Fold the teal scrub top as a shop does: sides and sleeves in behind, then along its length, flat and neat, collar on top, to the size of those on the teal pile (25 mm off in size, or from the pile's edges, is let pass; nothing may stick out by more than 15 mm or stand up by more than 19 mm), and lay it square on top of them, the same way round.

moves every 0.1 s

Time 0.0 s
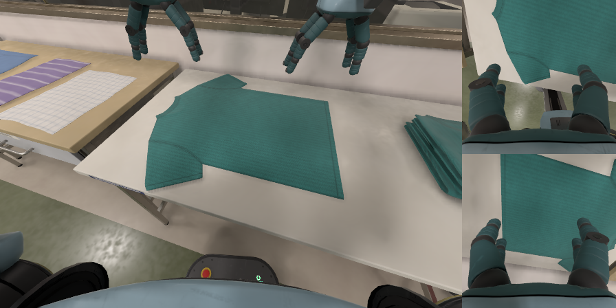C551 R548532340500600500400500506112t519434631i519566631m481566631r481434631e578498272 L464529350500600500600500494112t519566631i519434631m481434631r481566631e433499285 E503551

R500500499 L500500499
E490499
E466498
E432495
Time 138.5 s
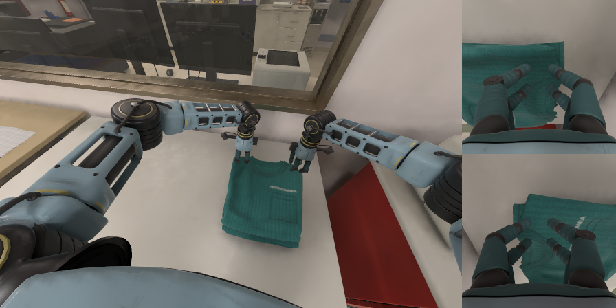C550 R567629343500600500481500402023t519480631i519520631m481520631r481480631e597555275 L513628354500600500520500598024t518520631i519480631m481480631r481520631e447555318 E515550

R501500500501494499500 L499500501501507501500
R501501501502487497500t500499499 L498500502503513502500t500501500
R502501501502481496500 L497500502504519503500
R502501501503479496500t500499500 L497500502504520503500
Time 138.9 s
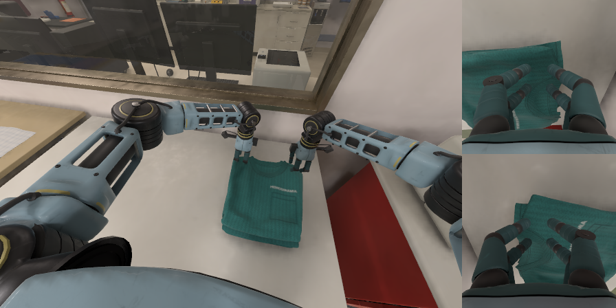C550 R568629344502600501491502400024t519480631i519520631m481520631r481480631e597555275 L512629355499600502530498595025t518521631i519480631m481480631r481520631e448554318 E515550

R502501501503479496500 L497501502504521503500
R502501502503479496500i500501500m500501500 L497501502504521502500i500499500m500499500r500501500
R502501502503479496500 L497501502504522502500
R502501502503479496500 L497500502504522502500
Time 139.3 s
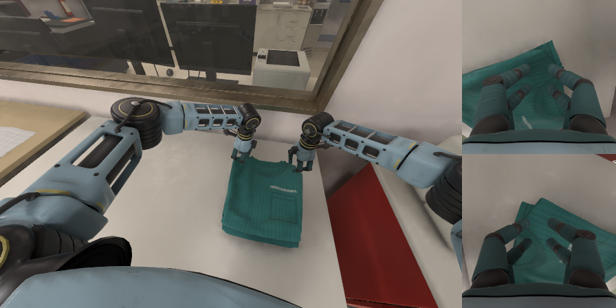C550 R569630345505600505515505401025t519479631i519520631m481521631r481480631e598554274 L511629356497600507552495585025t518521631i519479631m481479631r481521631e447554318 E515550

R503501501503479496500 L498500502504521503500
R503501501503478496500r500499500 L498500502504521503500
R503501501503478496500 L498501502504521503500
R503501501503479496500e501496500 L497501502504521503500
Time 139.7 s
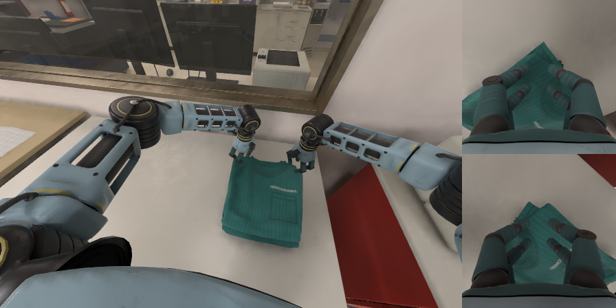C550 R570630345508599510536506407025t519479631i519521631m481521631r481479631e599554274 L511629357496599512569494572026t518521631i519479631m481479631r481521631e447553318 E515550

R502501501503479496500 L496501502504521502500e499496501
R502500501503479496500 L496500502504521502500t500501500i500499500m500499500r500501500
R502501501502479496500 L497500502504521502500
R503501501502479496500 L497500502504521503500
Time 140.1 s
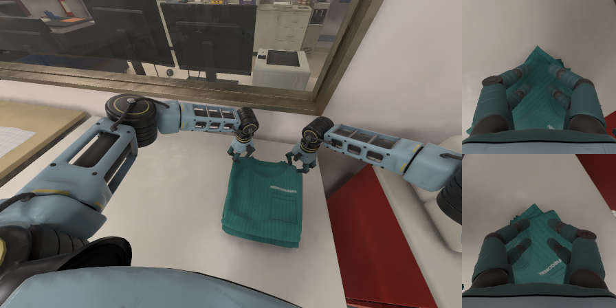C550 R571631346509598515560507420025t519479631i519521631m481521631r481479631e600553273 L510630359497598518586493551027t518522631i519478631m481478631r481522631e445552318 E515550

R503501501503479496500 L497500502504521503500
R503501501503479496500t500499500i500501500 L497501502504521503500t500501500
R503501501503479496500 L497501502504522502500
R502501501503479496500 L497501502504521502500
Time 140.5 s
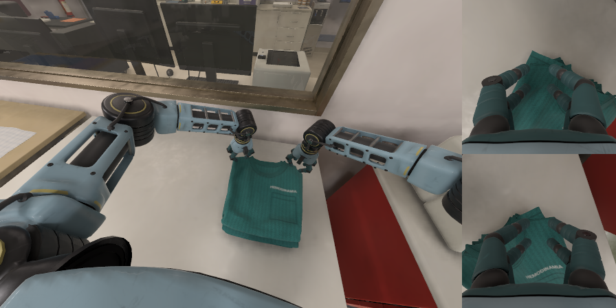C550 R572632347510597520577506437026t519479631i519521631m481521631r481479631e601553272 L509631360499597522596495529028t518522631i519478631m481478631r481522631e443552318 E515550

R503501502503479496500 L497500502504521502500
R502501502503479496500m500501500r500499500 L497500502504521503500i500499500m500499500r500501500
R503501501503478496500 L497500502504521503500
R503501501503478496500 L497501502505522503500
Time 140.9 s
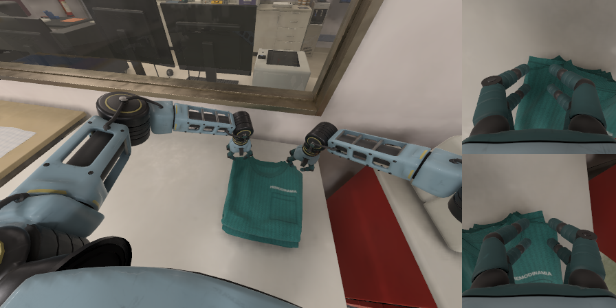C550 R573632348508596525590504457027t519478631i519522631m481522631r481478631e603553271 L509631361502596527600497505029t518523631i519478631m481477631r481522631e441551318 E515550

R503501501503479496500 L496501502504521502500
R502501501503480496500 L497501502504520502500
R501500500502486497500 L497500502503514502500
R501500500 L498499501502508501500
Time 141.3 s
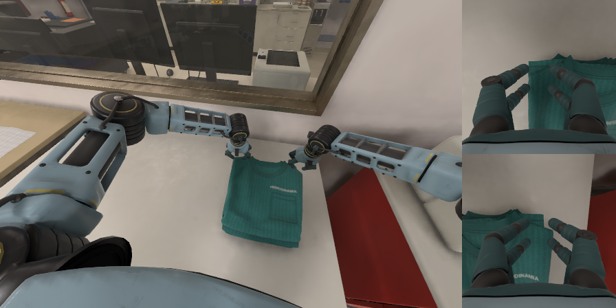C550 R574633349507595530597501476027t519478631i519522631m481522631r481478631e604553269 L508631362505595530599499485029t518523631i519477632m481477631r481523631e439551318 E515550

hold
R500499499500499500500
R500499499
hold
hold
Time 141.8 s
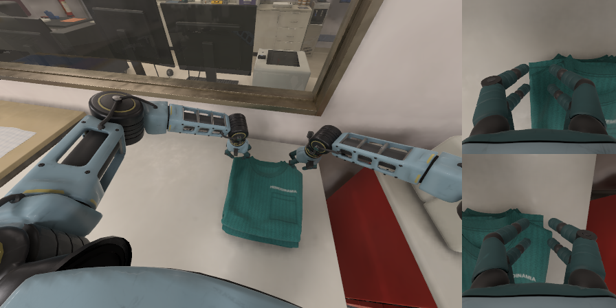C550 R574633349506595530598500481027t519478631i519522631m481522631r481478631e605553269 L508631362506595531598500481029t518523631i519477632m481477631r481523631e438551318 E515550

R499503499 L500503499
R499507499 L500506499
R499511499 L500510499
R500513499 L499512499
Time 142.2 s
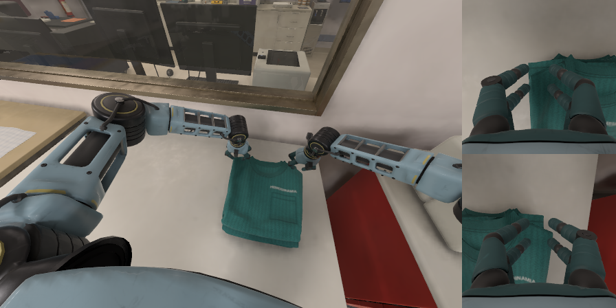C550 R574635349506595530598500481027t519478631i519522631m481522631r481478631e604554269 L508633362506595531598500481029t518523631i519477632m481477631r481523631e439552318 E515550

R500514499 L499514499
R500515499 L499514499
R499513499 L499513499
R499512498 L499510499
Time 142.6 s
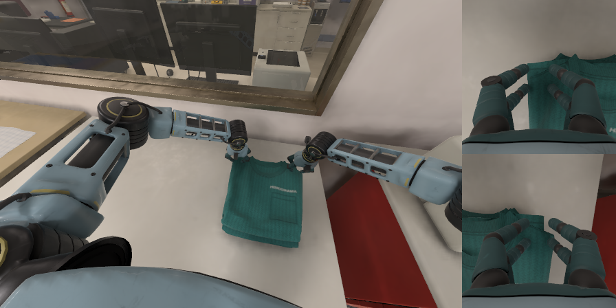C550 R574640349506595530598500481027t519478631i519522631m481522631r481478631e603556270 L508638362506595531598500481029t518523631i519477632m481477631r481523631e440554318 E515550

L500507498
R500504499
hold
hold
hold
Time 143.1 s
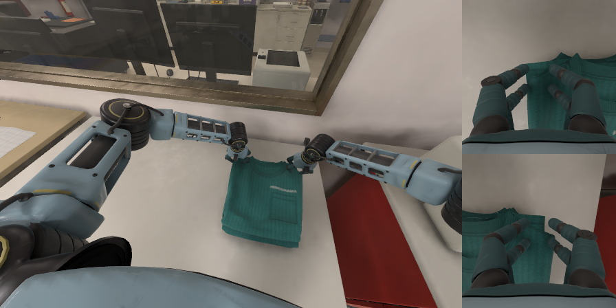C550 R574641349506595530598500481027t519478631i519522631m481522631r481478631e603557270 L508639362506595531598500481029t518523631i519477632m481477631r481523631e440555318 E515550

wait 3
R499499499
R498500499 L500499499
L501500499
R498501499r500500501 Lt500499500i500501500m500501500r500499500
R498500499 L502500499
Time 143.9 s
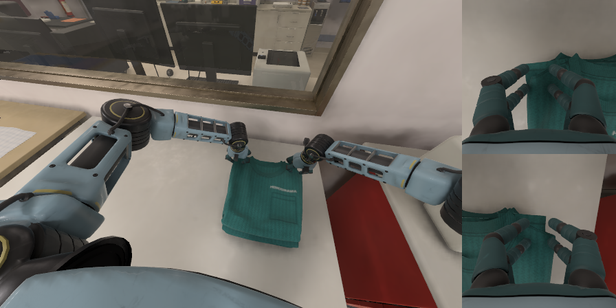C550 R573642349506595530598500481027t519478631i519522631m481522631r481479631e603557270 L508639362506595531598500481029t518522631i519477632m481477631r481522631e441555318 E515550

R498500499t500501500i500499500m500499500r500501500 L502500499i500502499m500502499
R497500499t500505498i500493498m500493498r500506498 Lt500495499i500508498m500508498r500493498
Rt500504500i500496500m500496500r500502500 L502500498t500496500i500504500m500504500r500496500
R498500500t500507498i500490497m500490497r500510497 Lt500492498i500511497m500511497r500489497
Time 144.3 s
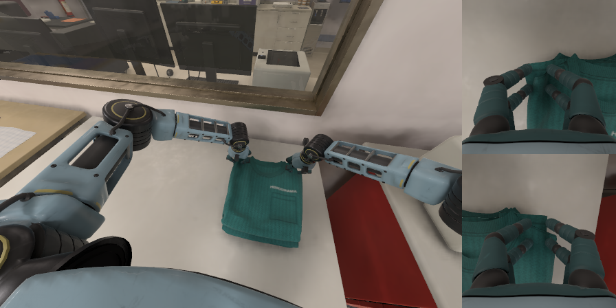C550 R573642349506595530598500481019t519482630i519518630m481518630r481482630e602558270 L509640362506595531598500481020t518518631i519483631m481482631r481518631e441555318 E515550

R498500500t500502501i500498501m500498501r500502501 L502499498t500498501i500501501m500502501r500498501
Rt500506498i500490497m500490497r500510497 Lt500494498i500508497m500508497r500492497
R498500499t500501501i500500501m500500501r500500501 L502499499t500499500i500499501m500500501r500500501
R498499499t500505499i500493498m500492498r500508498 L502499499t500495498i500507498m500507498r500493498
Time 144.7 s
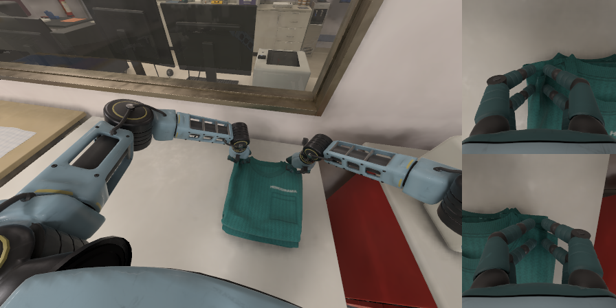C550 R572642349506595530598500481009t519487630i519511629m481512629r481488629e602558271 L510639362506595531598500481010t518513630i519487630m481487630r481513630e442555318 E515550

R497499499t500501501i500501502m500501502r500499502 Lt500499501i500500502m500500502r500500502
Rt500505499i500493498m500492498r500508498 L502499498t500495498i500508497m500508497r500492497
Rt500501501i500501502m500501502r500500502 Lt500499501i500500501m500501501r500499501
R498500499t500505498i500492497m500492497r500508497 Lt500497499i500506498m500507497r500492497
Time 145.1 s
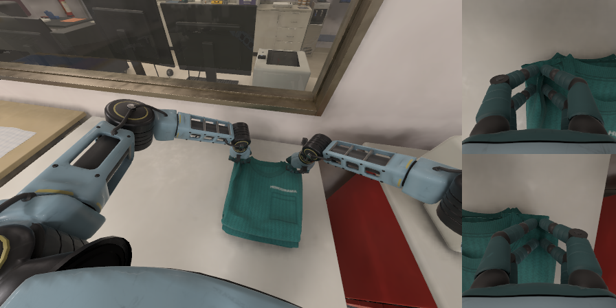C550 R572642349506595530598500481002t519490630i519509629m481509630r481492630e602558271 L510639361506595531598500481002t518510630i519492629m481489630r481511630e442555318 E515550

R498500499t500498501i500503502m500503501r500497501 L501500499t500490496i500516492m500519491r500481491
Rt500507497i500490495m500489495r500511495 Lt500498501i500501502m500503501r500497501
Rt500501502i500500502m500499502r500501502 Li500499503m500497501r500502501
Lt500499502m500497501r500502501
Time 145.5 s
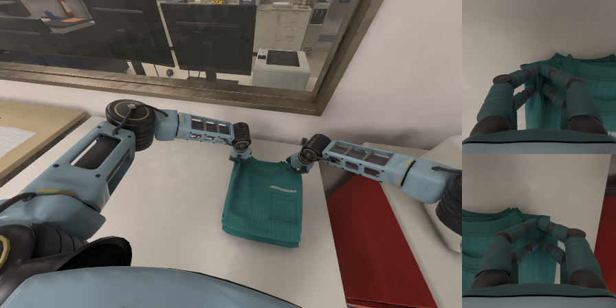C550 R571642349506595530598500481000t519492630i519506629m481507630r481494630e602558271 L511640361506595531598500481000t518509631i519493630m481489631r481512631e443555318 E515550

Rt500502502i500500503m500499502r500501502 Lt500497501i500502501
Rt500505500i500497501m500496500r500504500 Lt500495500i500504500
Rt500506500i500495500m500495500r500505500 Lt500494500i500505500
Rt500507500i500494500m500494500r500505500 Lt500494500i500506500
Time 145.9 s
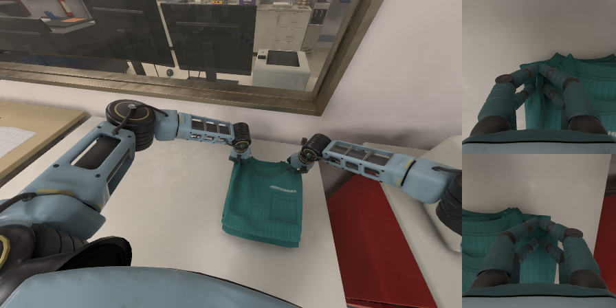C550 R571642349506595530598500481000t519494632i519507632m481507632r481494632e602558271 L511640362506595531598500481000t518506632i519493632m481487631r481512631e443556318 E515550

Rt500506499i500493499m500493499r500506499 Lt500492496i500511495m500509496r500490496
Rt500514493i500480490m500481490r500518490 Lt500480488i500529482m500527486r500472485
Rt500526483i500462473m500463474r500536474 Lt500470478i500542464m500541471r500459470
Rt500535472i500452454m500453455r500546456 Lt500467474i500546455m500544463r500456462
Ri500452453m500454454r500546455
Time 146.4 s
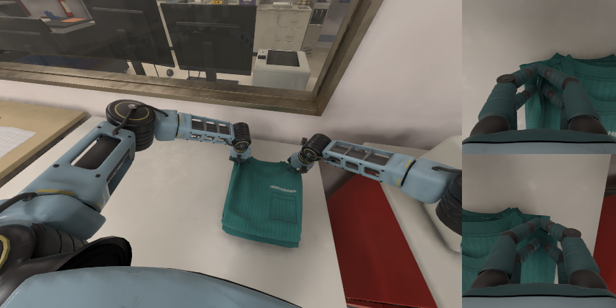C550 R572642349506595530598500481000t519498631i519507633m481505632r481497632e602558271 L511640362506595531598500481000t518503630i519494632m481491630r481509630e443556318 E515550

Rm500454455
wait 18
R499497499
R499495500t500532475i500452454r500544457
R498493500t500524483i500461468m500462470r500536471
R498493500t500508494i500481488m500482489r500516490
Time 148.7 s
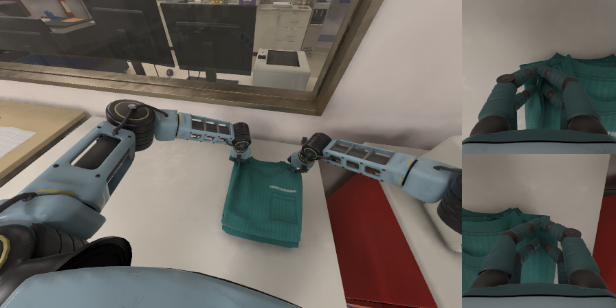C550 R571640349506595530598500481000t519498631i519507633m481506632r481496632e602557271 L511640361506595531598500481000t518503630i519494632m481491630r481509630e443556318 E515550

R497494500t500488499i500507497m500508498r500490499
R497496500t500495500i500502499m500502499r500496500
R497499500t500486501i500513500m500513500r500486500
R497501499t500490501m500511500
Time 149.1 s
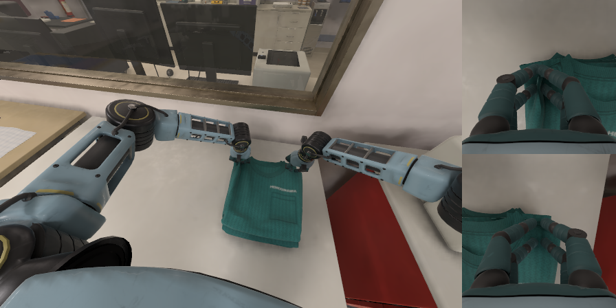C550 R571639350506595530598500481004t519489631i519510631m481510631r481490631e602557271 L511640361506595531598500481000t518503630i519494632m481491630r481509630e443555318 E515550

R498504499i500509500m500509500
R499506499
R500508499
R500508499
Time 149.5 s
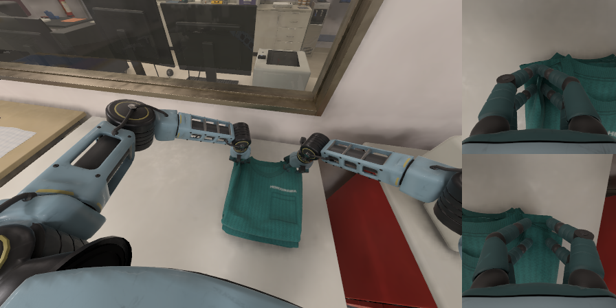C550 R570642350506595530598500481021t519481631i519519631m481519631r481481631e601558272 L511640361506595531598500481000t518503630i519494632m481491630r481509630e443555318 E515550

R499508499
R499507498
R500506498
hold
Rr500497501
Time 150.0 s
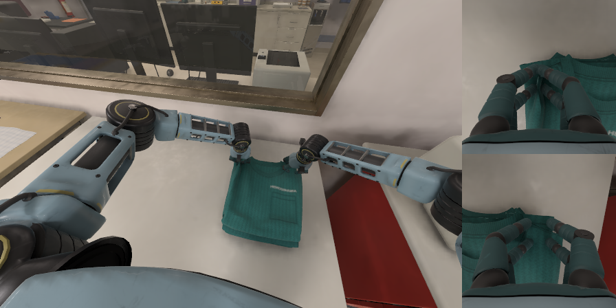C550 R570643350505595531598501481022t519481631i519519631m481519631r481483630e601559272 L511640362506595531598500481000t518503630i519494632m481491630r481509630e443556319 E515550

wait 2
R500503499m500501500r500497502
R500502499r500496502
hold
R499502499t500501500i500498500m500499500r500498501
Rt500505498i500493498m500494498r500504499
Rt500503500i500497500m500497500r500501501
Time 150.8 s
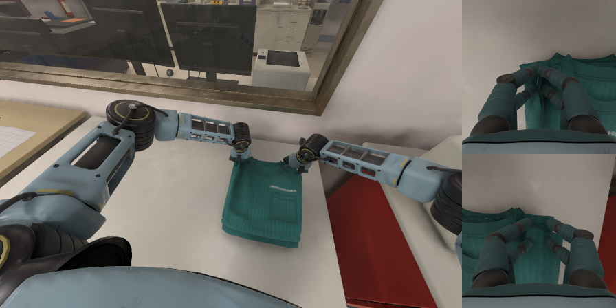C550 R570642350505595530598501481019t519482631i519517631m481518631r481483630e601558272 L511640362506595531598500481000t518503630i519494632m481491630r481509630e443556319 E515550

R499502499t500506498i500492497m500492497r500507498
Rt500500501i500501501m500499501r500500501
Rt500504499i500493498m500492498r500506499
Rt500499501i500501501m500498501r500501501
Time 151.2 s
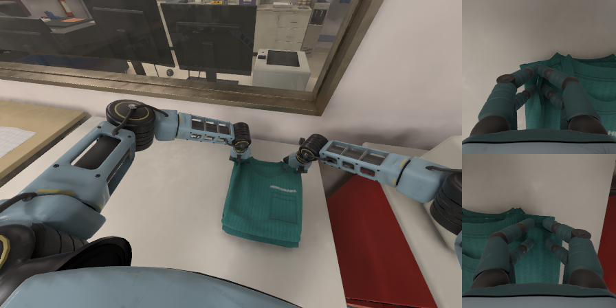C550 R570642350506595530598500481011t519486630i519513630m481516631r481485630e600558272 L511640362506595531598500481000t518503630i519494632m481491630r481509630e443556318 E515550

Rt500503499i500496499m500495499r500504499
Rt500500501i500501501m500497500r500498501
Rt500505499i500493498m500491497r500507498
Rt500511495i500483492m500481491r500518492
R499502499t500501500i500499500m500497499r500501500
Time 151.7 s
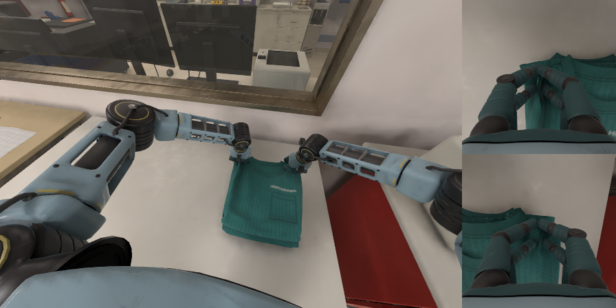C550 R570643350506595530598500481000t519493629i519505628m481509628r481491628e600558272 L511640362506595531598500481000t518503630i519494632m481491630r481509630e443556318 E515550

Rt500504499i500494498m500490497r500508498
Rt500496502i500506503m500505503r500494503
Rt500505498i500493497m500493498r500506498
Rt500498501i500505502m500505502r500498502
Rt500504499i500495498m500495498r500504499
Rt500501502i500500503m500504502r500499503
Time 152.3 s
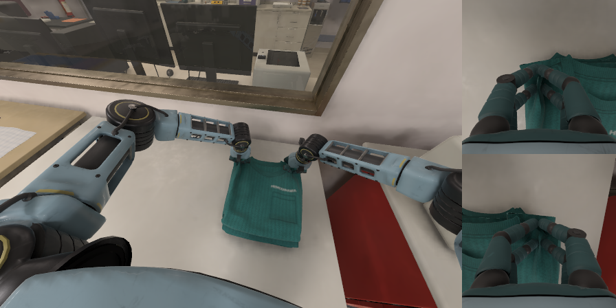C550 R570642350506595530598500481000t519492630i519506629m481510629r481492629e600558272 L511640362506595531598500481000t518503630i519494632m481491630r481509630e443556318 E515550

Rt500502501i500499502m500504502r500500502
Rt500503501i500499502r500500502
Rt500505500i500495500r500502501
Rt500506500i500494500r500502501
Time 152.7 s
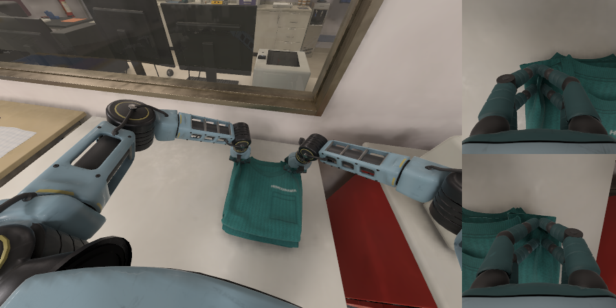C550 R569642350506595530598500481000t519493632i519507632m481511630r481493630e600558272 L511640362506595531598500481000t518503630i519494632m481491630r481509630e443556319 E515550

Rt500506499i500493499r500502501
Rt500506499r500503501
Rr500504501
Rt500505498i500493497m500499500r500501500
Rt500518490i500473485m500480491r500520489
Rt500529480i500458467m500464476r500535473
Rt500535472i500451452m500456463r500542459
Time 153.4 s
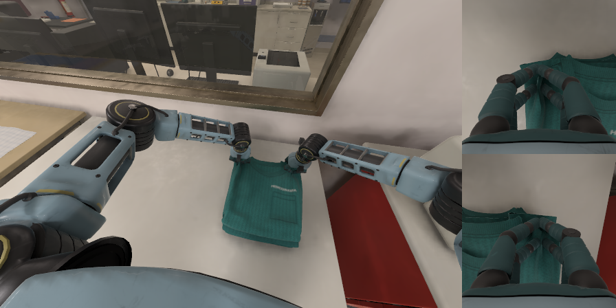C550 R569642350506595530598500481000t519497632i519506633m481512630r481495631e600558272 L511640362506595531598500481000t518503630i519494632m481491630r481509630e443556319 E515550

hold
hold
Rt500533474
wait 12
R501499498 L500497499
R501495498 L500495498
R500490496500500500500 L499491497499500500500
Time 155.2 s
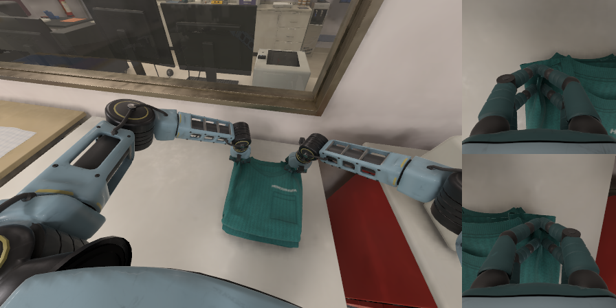C550 R569641350506595530598500481000t519498631i519506633m481511630r481496631e600558272 L511639361506595531598500481000t518503630i519494632m481491630r481509630e443555318 E515550

R499486494499500500500 L499487495
R498482492 L498484492
R497479490499500500500 L497482489499500500500
R496478487499500500500 L496481487
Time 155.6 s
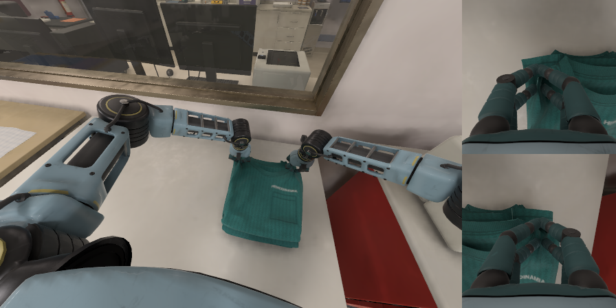C550 R569636347506595529598500481000t519498631i519506633m481511630r481496631e602555271 L510634359506595530598500481000t518503630i519494632m481491630r481509630e440553318 E515550

R496478485 L496480485498500501500
R496479484498500500500 L496480484
R496480484 L496481484
R496483486 L497485486
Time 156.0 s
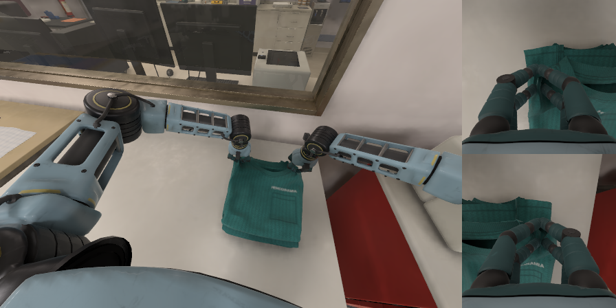C550 R567629343506596528598500481000t519498631i519506633m481511630r481496631e605552268 L509628354505596528598500481000t518503630i519494632m481491630r481509630e437549318 E515550

R497487488 L497488489499500500500
L498493493
R498496496 L499496496
R499498498
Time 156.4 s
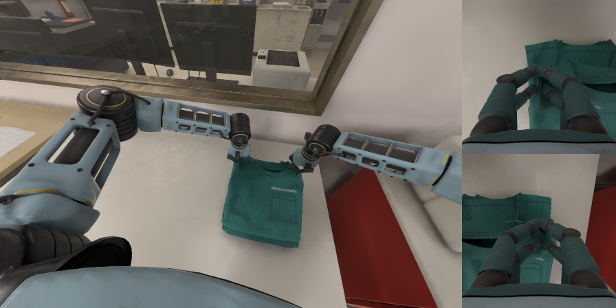C550 R567627341506596528598500480000t519498631i519506633m481511630r481496631e607550267 L509625352505596528598500481000t518503630i519494632m481491630r481509630e436548318 E515550

hold
hold
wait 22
R499495495 L498495495e501496500
R498491491499500500500e502493498 L498491491e497492499
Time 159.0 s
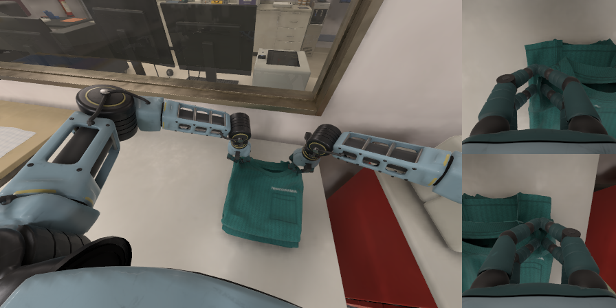C550 R567626340506596527598500480000t519498631i519506633m481511630r481496631e607550266 L509625352505596527598500481000t518503630i519494632m481491630r481509630e436547318 E515550

R497486487 L497486487499500500500
R497482485 L496483484
R496480483 L495481483
R496478481499500500500 L495479481
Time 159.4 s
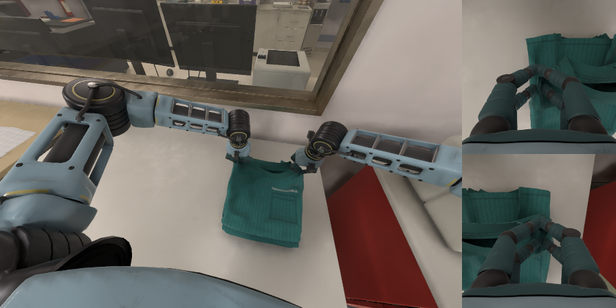C550 R566620335506596527598500480000t519498631i519506633m481511630r481496631e609546264 L507619347505596527598500481000t518503630i519494632m481491630r481509630e433543317 E515550

R496477480 L496478480499500501500
R496476479 L495477479
R496476478499500501500 L495477479
R496476478498500501500 L495476478499500500500
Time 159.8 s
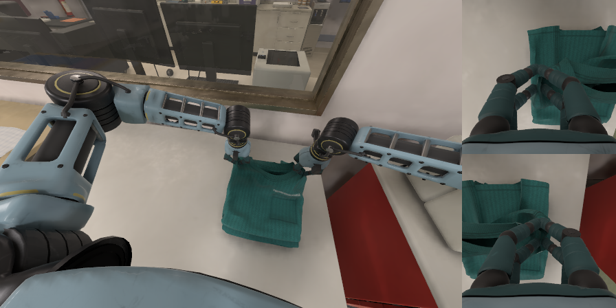C550 R565613329505596526598500480000t519498631i519506633m481511630r481496631e612543260 L506612341505596526598500481000t518503630i519494632m481491630r481509630e430540317 E515550

R495476479 L495477479498500500500
R496477480 L495477479
R496478481 L496479481
R496479482499500500500 L496480482
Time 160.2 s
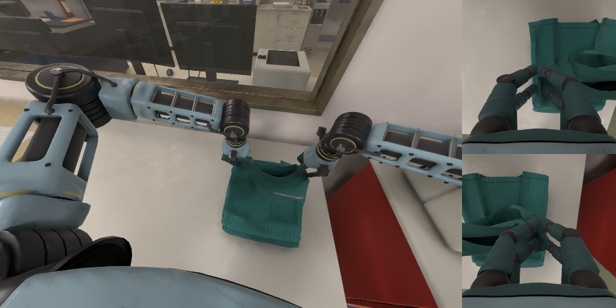C550 R563606323504597525598501480000t519498631i519506633m481511630r481496631e615540256 L505605334505597525598500481000t518503630i519494632m481491630r481509630e427536315 E515550

R496482484 L497482484499500501500
R497485486 L497485486
R498490490 L497490491
L498495495
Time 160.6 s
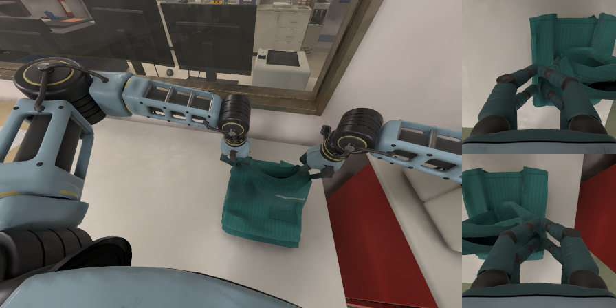C550 R563601319504597525598500480000t519498631i519506633m481511630r481496631e616538254 L504600330504597524598500481000t518503630i519494632m481491630r481509630e426534315 E515550

hold
hold
hold
hold
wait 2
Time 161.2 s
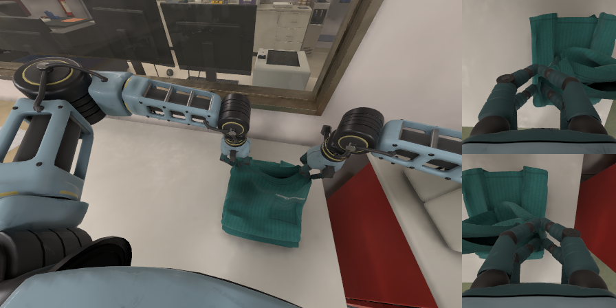C550 R563601319504597524598500480000t519498631i519506633m481511630r481496631e616538254 L504600330504597524598500481000t518503630i519494632m481491630r481509630e426534315 E515550

hold
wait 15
R498501494499500500500 L498501494
R497503489 L497504488499500500500
R495506482e502499496 L496506482
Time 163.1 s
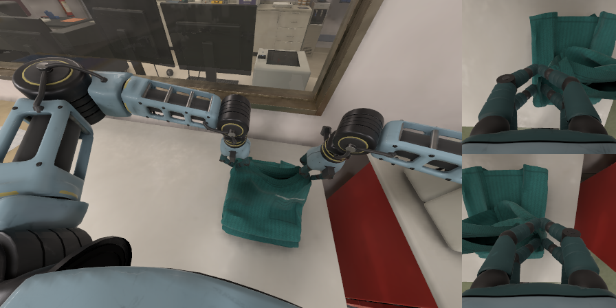C550 R562601317504597524598500480000t519498631i519506633m481511630r481496631e616538253 L504601329504597524598500481000t518503630i519494632m481491630r481509630e426534314 E515550

R495508479498500500500 L495508478498500500500
R494510476 L495510476
R494513475 L495513475498501500500e500501500
R494516475498500500500 L495516475498501501500
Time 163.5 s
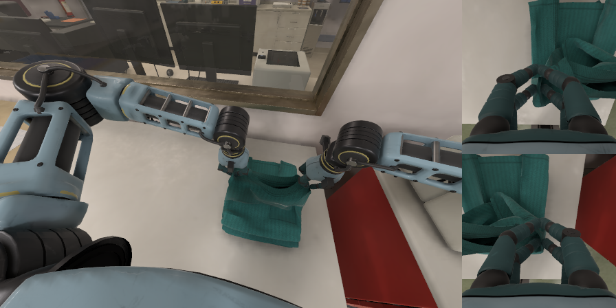C550 R561605311504597522598500480000t519498631i519506633m481511630r481496631e617539251 L502604322504597522598500481000t518503630i519494632m481491630r481509630e425535315 E515550

R494518477497500501500 L495518476497500501500
R495520479 L495521479
R496523482497500501500 L496523482497500500500
R497523484 L496523485
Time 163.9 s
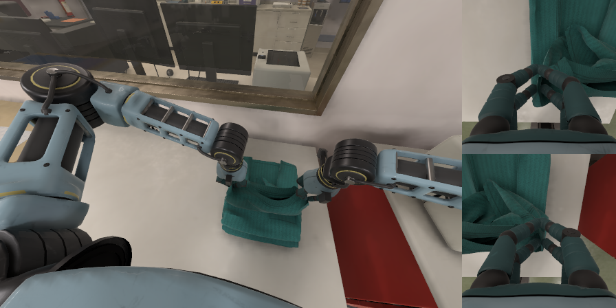C550 R559611304504598520598500480000t519498631i519506633m481511630r481496631e618541250 L501611315504598520598500481000t518503630i519494632m481491630r481509630e426537315 E515550

R497523487498500500500 L497523487498500500500
R497521489498500500500 L497521489498500500500
R498518491 L498518490
R498512493 L498512493
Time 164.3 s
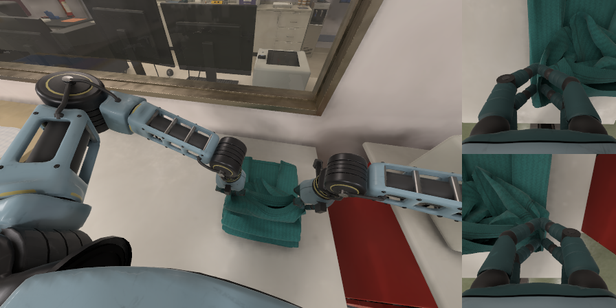C550 R558618300504598518598500480000t519498631i519506633m481511630r481496631e618544251 L500618312504598518598500481000t518503630i519494632m481491630r481509630e427540316 E515550

hold
hold
hold
hold
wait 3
